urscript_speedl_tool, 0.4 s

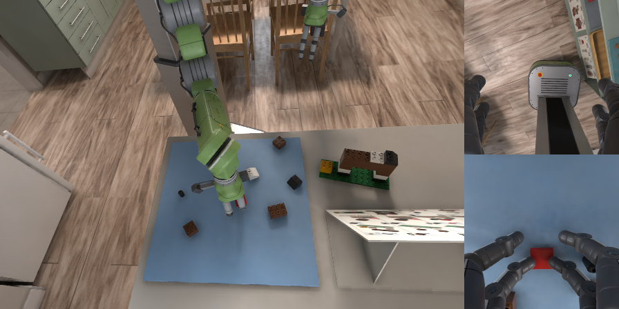R -84 673 291, 0 100 0, -25 0 97, 40, tips 19 -28 147, 18 28 147, -18 16 149, -18 -16 149. L 220 578 847, 0 100 0, -42 0 -91, 126, tips 18 74 147, 18 -74 147, -18 -74 147, -18 74 147. Base. Camera 1565, -11 83 55, 99 13 0

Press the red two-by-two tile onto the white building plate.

speedl(in_tool([0.001, 0.001, -0.040, 0.00, 0.00, 0.00]), a=5) # right
rq_move(175) # right
set_thumb([0.000, 0.000, 0.000]) # right
set_index([0.000, 0.000, 0.000]) # right
set_middle([0.000, 0.000, 0.000]) # right
set_ring([0.000, 0.000, 0.000]) # right
speedl(in_tool([0.000, 0.000, 0.000, 0.00, 0.00, 0.00]), a=5) # left
rq_move(0) # left
set_thumb([0.000, 0.000, 0.000]) # left
set_index([0.000, 0.000, 0.000]) # left
set_middle([0.000, 0.000, 0.000]) # left
set_ring([0.000, 0.000, 0.000]) # left
set_base([0.000, 0.000, 0.000])
